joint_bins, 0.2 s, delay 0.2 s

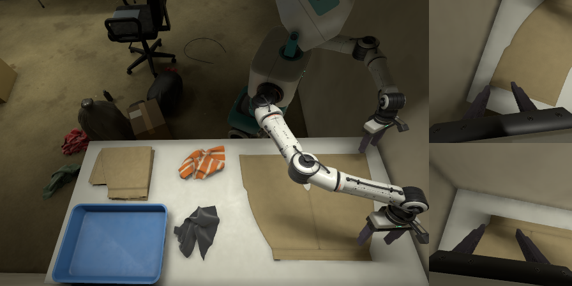R joints 104 50 -102 58 80 -87 69, 596 -526 962, 15 -30 -94, -89 -46 0, 88. L joints 99 -5 -93 64 -88 79 -150, 533 -114 935, 19 -15 -97, -62 -78 0, 60. Torso joints 310. Base. Camera 147 -823 1869, -25 41 -88, 90 43 -5

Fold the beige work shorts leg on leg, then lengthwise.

119 120 120 111 135 142 125 111 120 124 125 117 127 124 112 113 128 128 128 128
